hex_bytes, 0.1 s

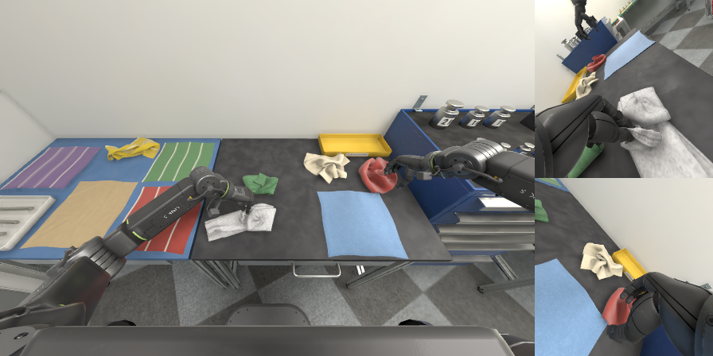R 407 443 367, 0 100 0, -18 0 98, 44, tips 13 11 104, 18 67 105, 3 68 105, -11 68 102, -23 70 92. L -75 555 318, 0 100 0, -96 0 -26, 0, tips 12 -34 106, 22 -40 105, 6 -38 105, -8 -33 50, -18 -34 45. Base. Head 0 50. Camera 1396, 0 77 64, 100 0 0

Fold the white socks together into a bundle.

8008008008008008007268008008008008008008008008008008008008008008008167E27E67C57F2839FEA8008008008008008008008008008017F47F17FF7F17F4800800800800800
